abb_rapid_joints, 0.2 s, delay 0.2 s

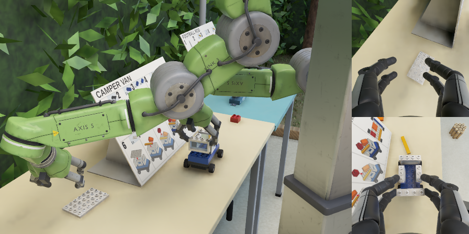R joints -65 -3 40 56 103 130 -30, 351 92 116, 37 -39 -85, -72 -70 1, 43, tips 18 -29 147, 18 29 147, -18 36 147, -18 -36 147. L joints 75 -15 56 41 75 -113 21, 321 500 95, 56 -31 -77, -48 -88 1, 60, tips 18 38 147, 18 -38 147, -18 -38 147, -18 38 147. Torso joints 830. Base. Camera -550 600 629, 83 -39 -40, -42 -91 0
T_ROB_R: MoveAbsJ [-65.2,-3.5,39.8,55.8,102.6,129.7,-30.0], vmax, fine, tool0;
T_ROB_R: g_MoveTo 43.0;
T_ROB_R: Set_thumb [18.4,-29.5,146.7];
T_ROB_R: Set_index [18.4,29.5,146.7];
T_ROB_R: Set_middle [-18.4,36.4,147.4];
T_ROB_R: Set_ring [-18.4,-36.4,147.3];
T_ROB_L: MoveAbsJ [75.0,-14.9,55.9,40.8,75.0,-112.6,21.4], vmax, fine, tool0;
T_ROB_L: g_MoveTo 59.7;
T_ROB_L: Set_thumb [18.4,38.0,146.7];
T_ROB_L: Set_index [18.4,-37.7,146.8];
T_ROB_L: Set_middle [-18.4,-37.8,146.6];
T_ROB_L: Set_ring [-18.4,37.6,146.5];
Set_torso [829.6];
Set_base [0.0,0.0,0.0];

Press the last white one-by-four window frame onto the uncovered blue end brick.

T_ROB_R: MoveAbsJ [-65.2,-2.4,37.2,55.7,104.8,126.7,-27.3], vmax, fine, tool0;
T_ROB_R: g_MoveTo 43.7;
T_ROB_R: Set_thumb [18.4,-29.9,146.8];
T_ROB_R: Set_index [18.4,29.8,146.8];
T_ROB_R: Set_middle [-18.4,-6.1,131.9];
T_ROB_R: Set_ring [-18.4,6.0,131.8];
T_ROB_L: g_MoveTo 60.4;
T_ROB_L: Set_thumb [18.4,38.3,146.7];
T_ROB_L: Set_index [18.4,-38.5,146.7];
T_ROB_L: Set_middle [-18.4,-37.3,146.5];
T_ROB_L: Set_ring [-18.4,37.1,146.7];
Set_base [-0.1,0.0,0.0];
